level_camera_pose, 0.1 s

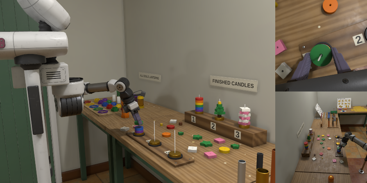R -10 393 1362, 35 93 12, 34 0 -94, 47. Base. Camera 483, -1 17 99, 100 3 0
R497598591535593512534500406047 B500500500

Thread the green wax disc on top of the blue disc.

R497602591535593513534500406041
